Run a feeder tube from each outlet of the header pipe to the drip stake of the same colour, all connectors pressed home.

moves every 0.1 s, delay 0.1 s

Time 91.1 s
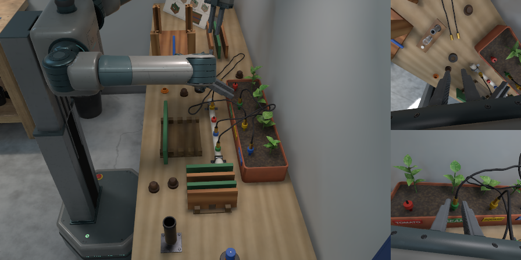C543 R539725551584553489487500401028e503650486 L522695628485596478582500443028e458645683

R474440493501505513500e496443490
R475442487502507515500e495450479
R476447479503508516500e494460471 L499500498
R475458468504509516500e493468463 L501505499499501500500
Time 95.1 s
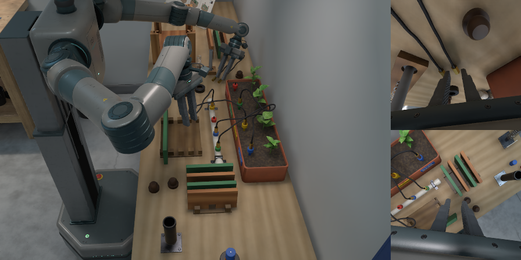C543 R496696470513598489436500423028e461634397 L533763631462583458574500433028e477683654

L498506500
hold
hold
L498499500500500499472
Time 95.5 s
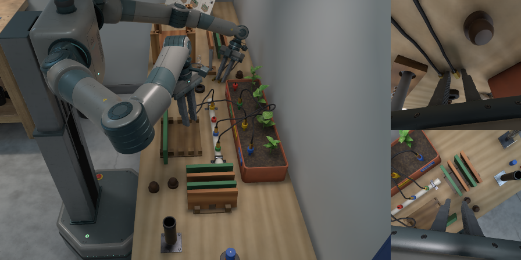C543 R496696470513598489436500423028e461634397 L533766632462583458574500433028e477684653

hold
hold
L499499500500500500500
hold
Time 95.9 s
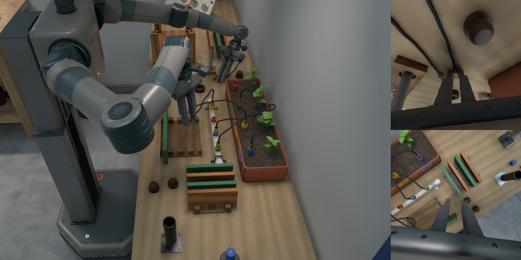C543 R496696470513598489436500423028e461634397 L533766632463583458574500433015e477684654

hold
hold
hold
L498493499
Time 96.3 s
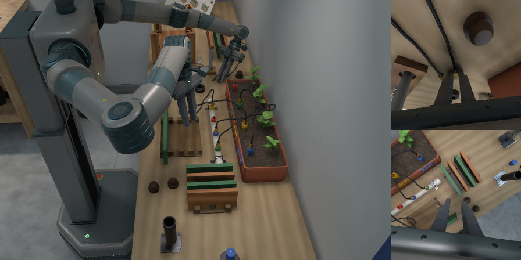C543 R496696470513598489436500423028e461634397 L533766632462583458574500433015e477684653

L498486499
L498477498502500498500
L499471496504501496500
L500466493507501493500
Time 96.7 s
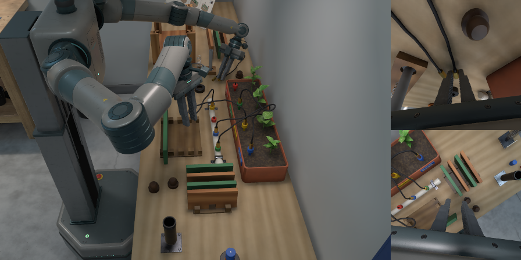C543 R496696470513598489436500423028e461634397 L533762631463584460574500433015e476682655

L500463490510502490500
L501463487513502487500
L502464484515503484500e489469524
L503465483515503483500e491469519
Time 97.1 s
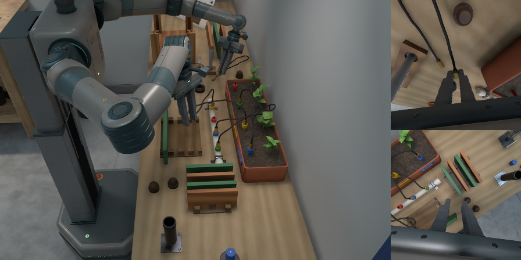C543 R496696470513598489436500423028e461634397 L534751628472592471572500431015e471674666

L504465482516504482500
L504465482516503482500
L504464482516503482500
L504463482515503482500
